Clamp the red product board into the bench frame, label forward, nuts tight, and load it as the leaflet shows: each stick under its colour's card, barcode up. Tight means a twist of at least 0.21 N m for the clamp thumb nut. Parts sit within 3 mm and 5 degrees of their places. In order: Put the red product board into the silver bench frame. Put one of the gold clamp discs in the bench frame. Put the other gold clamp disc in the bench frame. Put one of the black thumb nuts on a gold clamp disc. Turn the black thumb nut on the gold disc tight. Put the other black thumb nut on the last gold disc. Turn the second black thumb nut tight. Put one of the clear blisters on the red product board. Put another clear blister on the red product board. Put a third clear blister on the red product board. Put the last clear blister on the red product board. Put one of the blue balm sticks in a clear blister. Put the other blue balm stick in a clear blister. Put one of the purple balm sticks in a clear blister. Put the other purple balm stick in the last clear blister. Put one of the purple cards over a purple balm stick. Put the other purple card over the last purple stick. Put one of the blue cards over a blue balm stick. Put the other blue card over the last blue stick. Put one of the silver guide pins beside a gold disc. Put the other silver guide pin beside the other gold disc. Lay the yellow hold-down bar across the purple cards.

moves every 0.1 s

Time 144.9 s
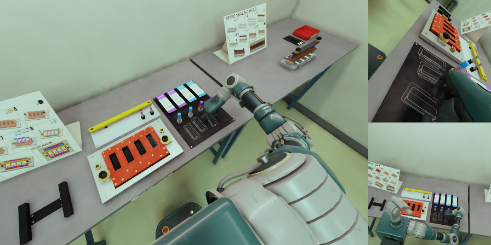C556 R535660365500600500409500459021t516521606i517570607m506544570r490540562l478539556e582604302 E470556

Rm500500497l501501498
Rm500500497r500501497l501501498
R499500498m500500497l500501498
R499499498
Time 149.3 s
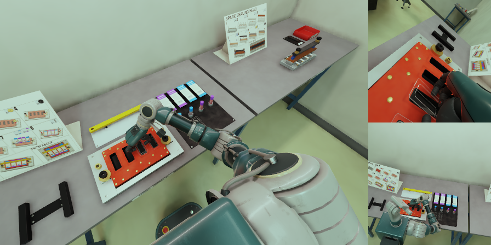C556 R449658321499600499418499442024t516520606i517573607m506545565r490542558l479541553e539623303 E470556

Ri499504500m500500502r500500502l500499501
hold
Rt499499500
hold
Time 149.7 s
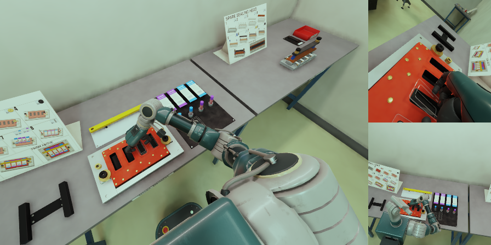C556 R449657321499600499418499442029t515517607i516577607m506545566r490542560l478540554e539623303 E470556

hold
R500499499497500497500t500500499
R499497499494500495500
R498495499492500493500t501500500m500499502r500499501l500500502
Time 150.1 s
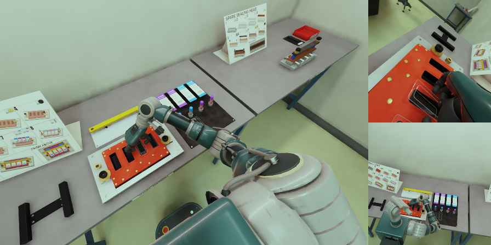C556 R450657321504600493418500442029t515517606i516577607m506545566r490542560l478540554e537622304 E470556

R499495498491499491500m500499504r500500502l500500503
R500496498491500492500m500499505r500500503l500500503
R500496499493500494500m500500505r500500503
R500497499496500496500l500500502
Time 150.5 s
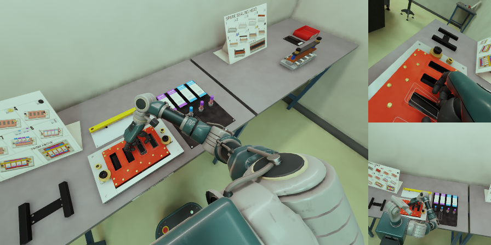C556 R450655320515597482419501442029t516517607i516577607m506543572r490541563l478540557e531619307 E470556

Rm500500502r500500502
Rr500500502
Rt501502500i500497500m500500501r500499502l501499502
R500500499t501508500i501492501
Rt501505500i500499500
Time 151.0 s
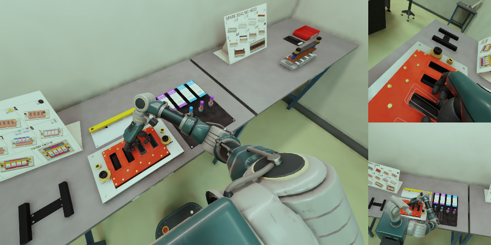C556 R450655320516597481419502442025t516519607i516574608m506543574r490540566l479539559e531619308 E470556

Rt500503499i500498499m500500498r500500499l500500499
Rt500497500i500498500m499500500r499500500l501500500
Rt500499499i501495499m500500499r500500499l500500499
Rt500501499i501495499m500500497r500500497l500500497
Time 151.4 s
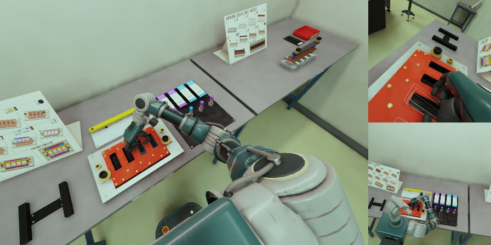C556 R450655320515597481419502442022t516520606i517571607m506543573r490540566l479539559e531619308 E470556

Rl500500497
Rt500503500i500496500m500500497r500500497
Rm500500497r500500497l501501498
Rm500500497l501501498
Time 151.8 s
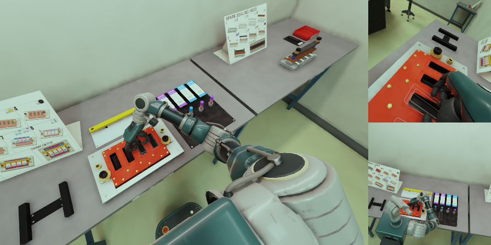C556 R450655320515597481419502442020t516522606i517570607m506544569r490540562l479539556e531619308 E470556

Ri501496499m500500497r500500497l501501498
Rm500500497r500501498l500500498
hold
R500500499
R500499499m500501499r500501499l500501499
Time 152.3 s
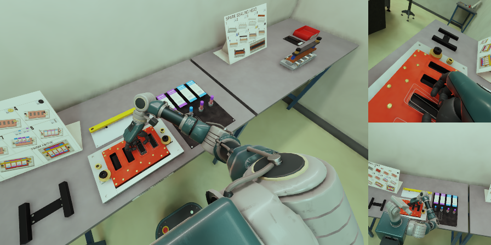C556 R450655320515597481419502442020t517522607i517570608m506544565r490541559l479540553e531619308 E470556

R500497499
R500495499
R500492499r499501499
R500490498501500500500
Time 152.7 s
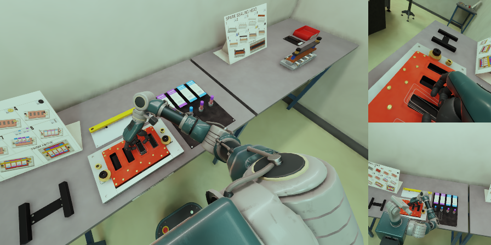C556 R450652320515597481419502442020t516522607i517570608m506545565r490542558l478541552e531619308 E470556

R500487499503500502500
R500486499505500505500
R500490499508500507500
R499496499511500508500
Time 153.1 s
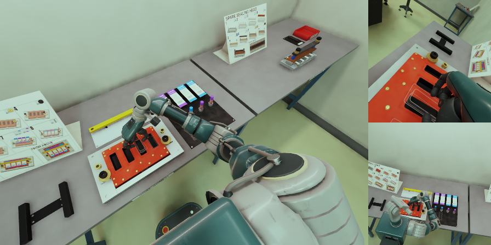C556 R450648321507599491419501442020t516522607i517570608m506545565r490542558l478541552e534619308 E470556

R499502499510500508500e511507491
R499505499507500506500
R499504499504500503500
hold
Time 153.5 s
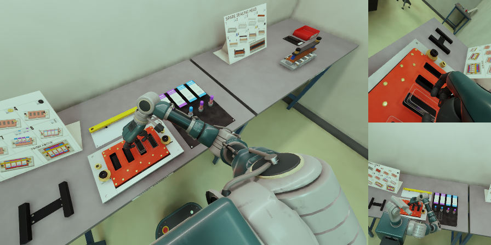C556 R449649322500600500419500442020t516522607i517570608m506545565r490542558l478541552e538621305 E470556

hold
hold
R499505498502500501500
R499510497504500501500
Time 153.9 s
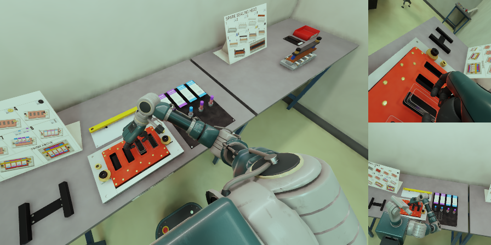C556 R449650322500600501419501442020t516522607i517570608m506545565r490542558l478541552e538621305 E470556

R499511497
R499511498
R499513498
R500513498i500497499
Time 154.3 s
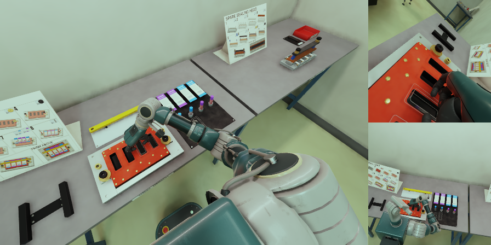C556 R449656321500600503419502442020t516522607i517570608m506545565r490542558l478541552e539623303 E470556

R500508499t500501500i500499500
Rt500499500i500501500
Rt500498500i500502500
Rt500497500i500503500
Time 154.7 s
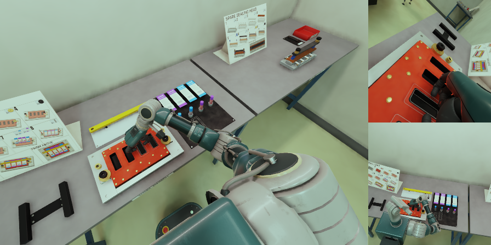C556 R449658321499600503419501442022t516521607i517571607m506545565r490542558l478541552e539623303 E470556

Rt500497500i500504501
Rt498495501i499506501m500500502r500499501l500500501
Rt498496500i499507501m500499505r500500503l500500503
Rt498497500i498507501m500500506r500500504
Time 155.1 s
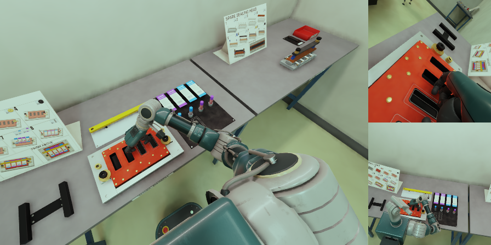C556 R449658321499600503419501442029t515516607i517576607m506544568r490542560l478541554e539623303 E470556

Rm500500506r500500504l501498505
Rt501499500m500500505r500500503l501498503
Rt502501500i499501501r500498504l501499504
Rt502502500i500498500l500500502
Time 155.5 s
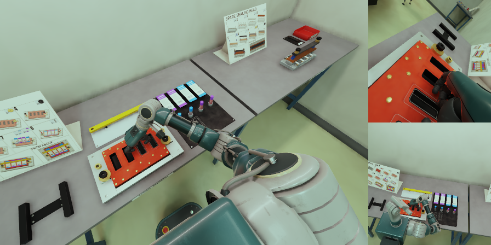C556 R449657321499600503419501442030t515516607i516578607m506544574r490541565l479539559e539623303 E470556

Rt501504499i500496499m500500497r500500499l500500498
Rt500501500i500499501m500500501r500500501l500500501
R500499498m500500501
R500495498i500502501l501500502
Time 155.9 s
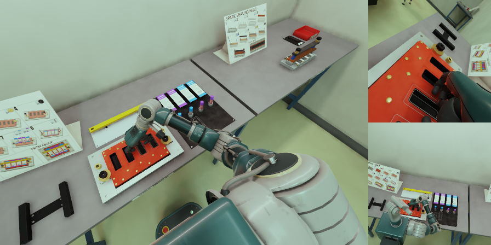C556 R449657321499600503419502442027t516518607i516576608m506544574r490540566l478539560e539623303 E470556

R502490500t500499500
R510482505t500499500i500501500
R521477510
R533481515
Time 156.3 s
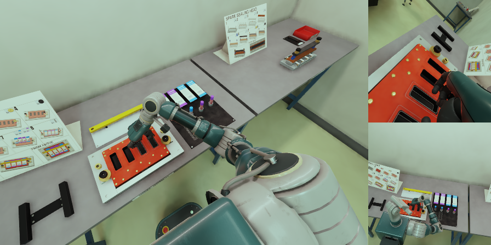C556 R456649325499600504419502442029t516517607i516577608m506544574r490540566l479539560e543621305 E470556

R541488519499501500500
R545493522
R546496523499500499500
R546498522
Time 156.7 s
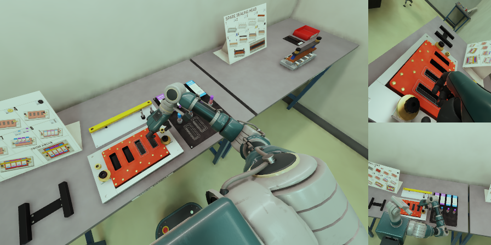C556 R475647334500600502418501442029t516517607i516577608m506544574r490540566l479539560e557616306 E470556

R546498522e529489498
R546499522499500500500
R546500521
R546500521499500499500
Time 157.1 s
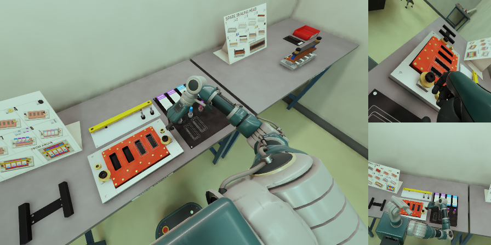C556 R496647344499600501418500442029t516517607i516577608m506544574r490540566l479539560e569611305 E470556

R546501522
R546502522
R544503521
R536506517
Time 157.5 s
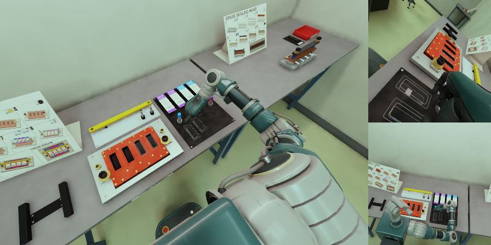C556 R515648354500600501418500442029t516517607i516577608m506544574r490540566l479539560e578605305 E470556

R527509512499500499500
R514506506
hold
hold
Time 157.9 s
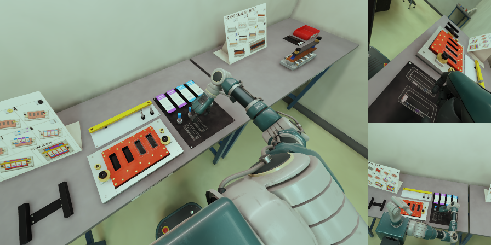C556 R520650357500600500418500442029t516517607i516577608m506544574r490540566l479539560e579604305 E470556

hold
R499507496
R498515493
R498518493
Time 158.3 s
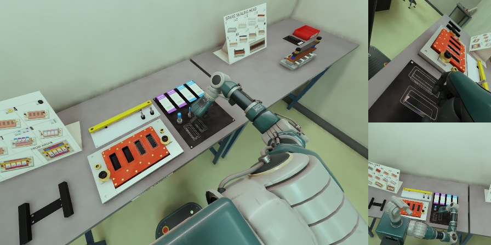C556 R520654356500600500418500442029t516517607i516577608m506544574r490540566l479539560e579605304 E470556

R498516494
R499514496
R499511497
hold
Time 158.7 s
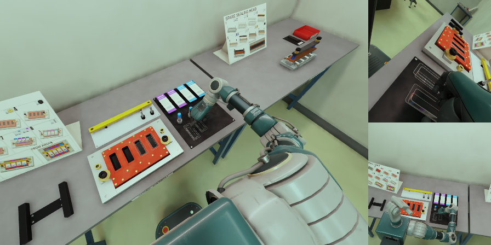C556 R519660355500600500418500442029t516517607i516577608m506544574r490540566l479539560e578607303 E470556

R500501498
Rt501504500i500497500
Rt501506499i501492500
R499499499i501490500
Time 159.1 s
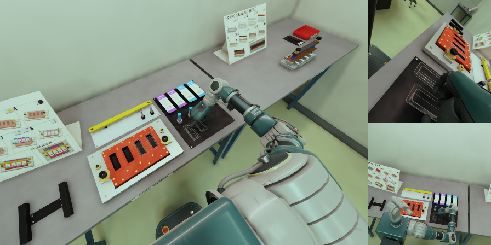C556 R520660355500600500418500442022t517521607i517572608m506544574r490540566l479539560e579607303 E470556

Ri500495500
Rt500499500i500500499
Rt500502500i501498499m500500498r500500498l500500498
Rm500500497r500500497l500500497
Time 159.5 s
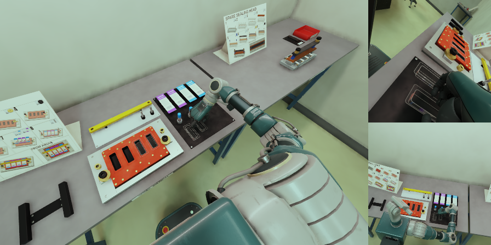C556 R519660355500600500418500442021t517521606i517570607m506544573r490540565l479539559e578607303 E470556

Rt500504499i500496499m500500497
Ri500495499m500500497r500500497l501500497
Rt500504499m500500497r500500497
Rt500503499m500500497l501501498
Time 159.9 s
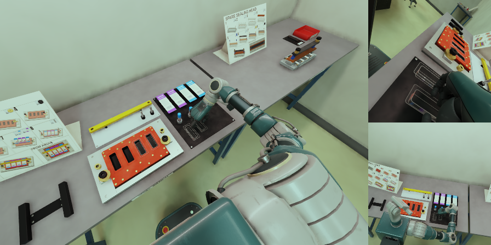C556 R519660355500600500418500442020t517522606i517570607m506544569r490540561l479539555e578607303 E470556

Rm500500497r500500497l500500498
hold
R500499499m500500497r500501498l500501498
R500498499
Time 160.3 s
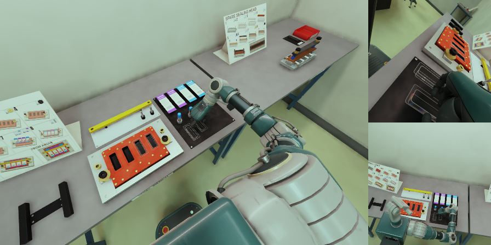C556 R520660355500600500418500442020t517522606i517570608m506544566r490540559l479540553e578607303 E470556

R499496499
R499492498r500501499l500501499
R499488498
R499480498
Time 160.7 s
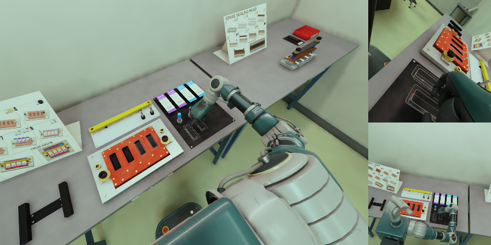C556 R519656354500600500418500442019t517523606i517570608m506544565r490542558l478542552e579606303 E470556

R495472497
R484467491
R471468484
R462476479
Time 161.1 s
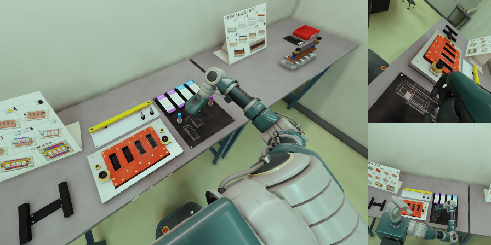C556 R510643350501600500418501442019t517523606i517570608m506544565r490542558l478542552e579604305 E470556

R456485477499500501500
R454492476
R454497476
R454500475
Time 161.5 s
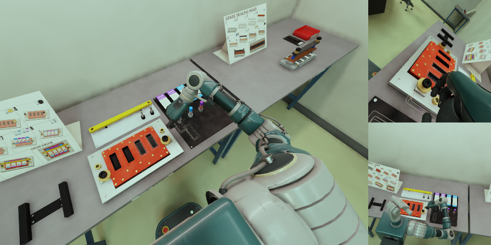C556 R491640340500600499418500442019t517523606i517570608m506544565r490542558l478542552e571609307 E470556

R454501475
R454503475
R455504475
R455504475
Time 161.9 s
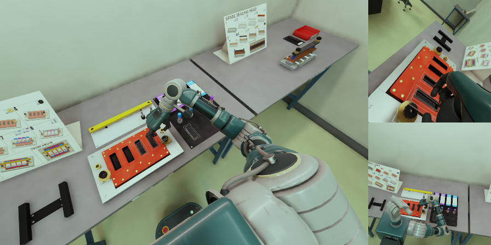C556 R471642330500600499418500442019t517523606i517570608m506544565r490542558l478542552e558615308 E470556

R454505475e465513497
R454506476e464513496
R455507475e465510495
R456508476500500501500
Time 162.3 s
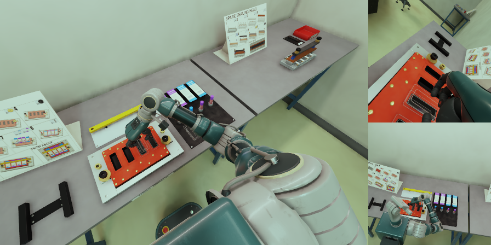C556 R451645320500600499418499442019t517523607i517570608m506544565r490542558l478542552e542620307 E470556

R457509477
R464510480
R474510485
R487507491
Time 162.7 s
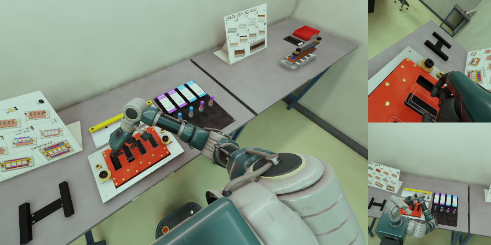C556 R438649313500600499418499442019t517523607i517570608m506544565r490542558l478542552e530622304 E470556

R496502496
hold
hold
R499505500500499500500
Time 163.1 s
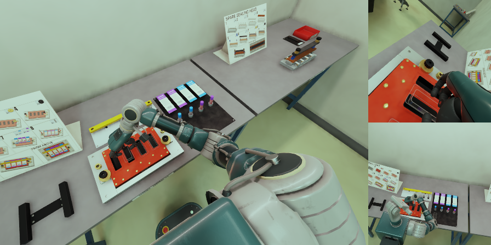C556 R437650312499600499418499442019t517523607i517570608m506544565r490542558l478542552e529622304 E470556

R499511500
R500512499500499500500
R500511499
R500511499
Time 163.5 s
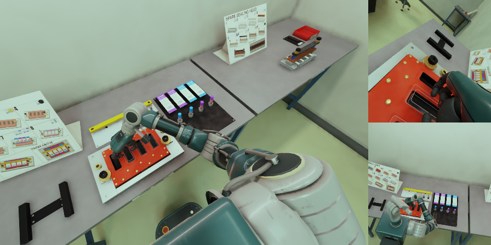C556 R437655313499600498419498441019t517523607i517570608m506544565r490542558l478542552e530623303 E470556

R499511498t500502499i500496499r500501500
R499507499t500501500i500499500r500501500
Rt500499500i500501500r500499500
R500500499t500498500r500499500
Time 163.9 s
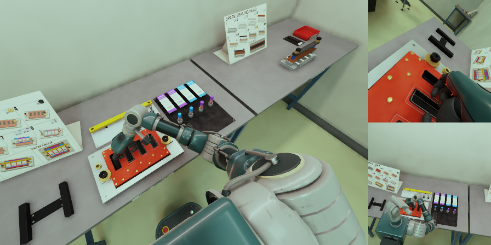C556 R437658313499600498419498441020t516522607i517571608m506544565r490542558l478542552e530623302 E470556

Rt500497500i500503500
Rt500497500i500503500
Rt499495500i499506500m500500502r500500501l500499501
Rm500499505r500499504l500498504
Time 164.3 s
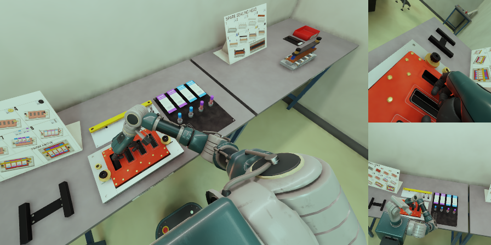C556 R437658313499600498419498441027t516518607i516575608m506544566r490541558l478541553e530623302 E470556

Ri499505499m500500506l500499503
Ri500502499m500500506l500500503
Ri500500499m500500504r500500502l500500503
Ri500499500m500500503r500500502l500500502
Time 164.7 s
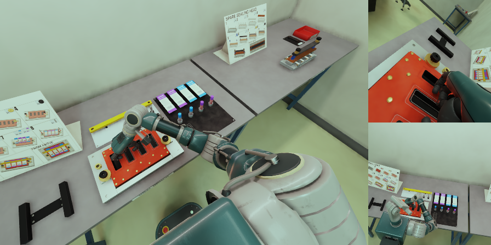C556 R437658313499600499419499441029t516517607i516578607m506543573r490540562l478540557e530623302 E470556

Rr500500502l500500502
Rt501499500r500500502
Rr500500503l501499502
R500499498
R500495498
R501490499
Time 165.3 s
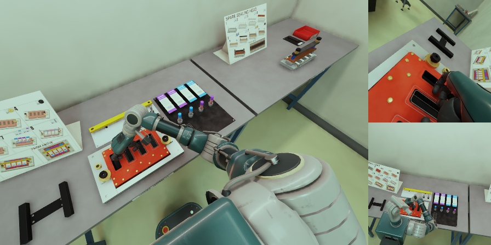C556 R437657312499600498419499441029t516516607i516577607m506544574r490540566l479539560e530623302 E470556

R510482504
R522477509t499500500
R535481515500501500500
R543488518
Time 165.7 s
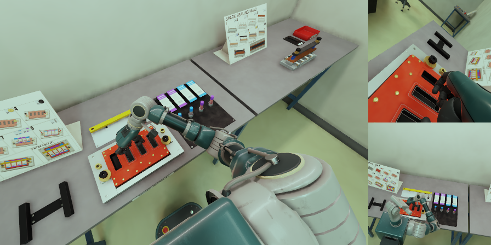C556 R447649317499600499419499442029t516516607i516577607m506544574r490540566l479539560e538621305 E470556

R547493520
R547496520500500499500e536494500
R547498520500501499500
R546499520
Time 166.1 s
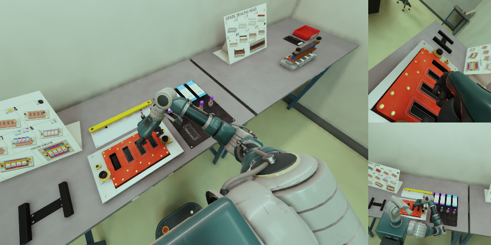C556 R467646326499600499418499443029t516516607i516577607m506544574r490540566l479539560e554618305 E470556

R547499520
R548500520501500499500
R548501520501501499500
R547501520
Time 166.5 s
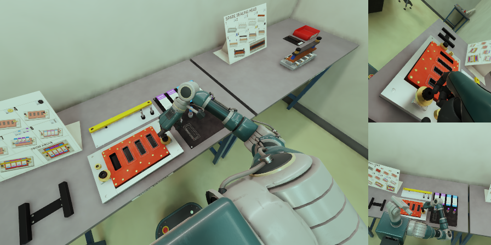C556 R488646335499600500418499443029t516516607i516577607m506544574r490540566l479539560e569612304 E470556

R547502520
R545504519
R538507516500501499500
R528508511
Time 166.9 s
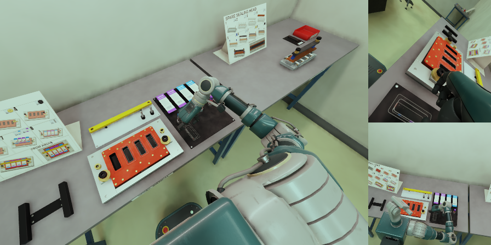C556 R507648344500600500417499444029t516516607i516577607m506544574r490540566l479539560e580606302 E470556

R514506505
hold
R499500499
hold
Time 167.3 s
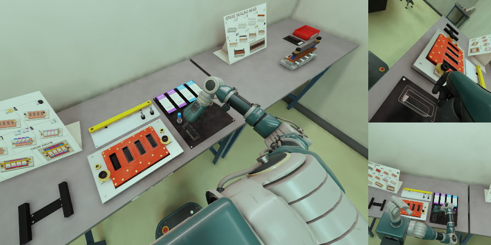C556 R511650346500600500417500444029t516516607i516577607m506544574r490540566l479539560e581605302 E470556

R500501498
R499507495501499500500
R497514493
R496517492500498500500
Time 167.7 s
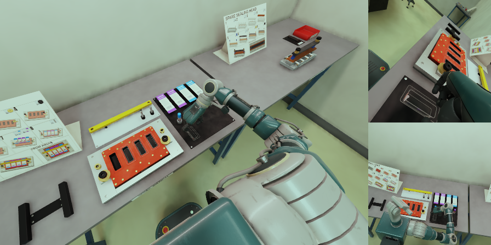C556 R510653344500600500418500443029t516516607i516577607m506544574r490540566l479539560e581607301 E470556

R497517494
R498514496500499500500
R499511497
R500506498
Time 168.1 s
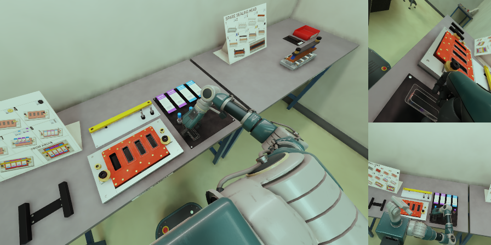C556 R509660343500600500419500442029t516516607i516577607m506544574r490540566l479539560e580609299 E470556

hold
hold
Rt500502500i500498501
Rt501508500i501492501
Ri500497500
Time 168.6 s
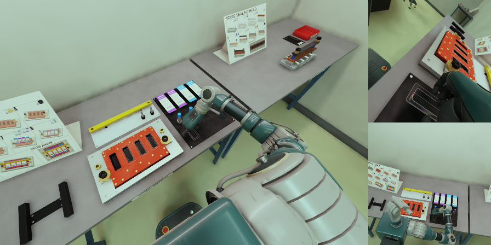C556 R509660343500600500419500442023t516520607i516573608m506544574r490540566l479539560e580609299 E470556

Rt501503499i501497499m500500499r500500498l500500499
Rt500502498i500497498m500500497r500500497l500500497
Rt500501499l501500497
Rm500500497r500500497
